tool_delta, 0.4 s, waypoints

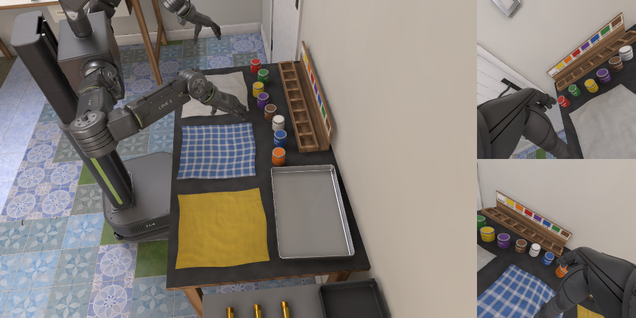R -76 787 813, -5 97 24, 100 4 3, 81, tips 13 -10 103, 18 89 104, 3 90 105, -11 90 102, -24 88 86. L -166 764 1201, 0 100 0, -96 0 -29, 81, tips 13 10 103, 18 -89 104, 3 -90 105, -11 -90 102, -24 -88 86. Base. Camera 998, -4 79 62, 100 5 0

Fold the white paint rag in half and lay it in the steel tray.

R548488565512525507500 L500500500500500500500
